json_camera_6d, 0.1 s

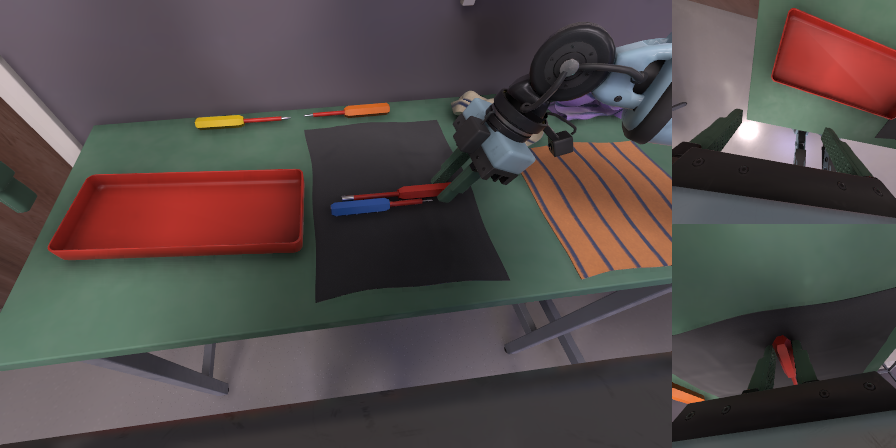R 171 -59 475, -39 56 74, 12 82 -56, 24. L -342 -19 260, 0 56 83, 99 -10 7, 110. Base. Head -7 56. Camera 380, 0 -56 -83
{"right": {"position": [0.171, -0.059, 0.475], "rotation": [0.913, 0.126, 0.387, 0.123, 0.822, -0.556], "gripper": 0.024}, "left": {"position": [-0.342, -0.019, 0.260], "rotation": [-0.121, -0.824, 0.553, 0.993, -0.101, 0.068], "gripper": 0.110}, "base": [0.000, 0.000, 0.000], "head": [-0.121, 0.979]}

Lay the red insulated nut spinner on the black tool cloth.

{"right": {"position": [0.171, -0.059, 0.474], "rotation": [0.913, 0.126, 0.387, 0.123, 0.822, -0.556], "gripper": 0.032}, "left": {"position": [-0.341, -0.019, 0.260], "rotation": [-0.121, -0.824, 0.554, 0.993, -0.101, 0.067], "gripper": 0.110}, "base": [0.000, 0.000, 0.000], "head": [-0.121, 0.979]}
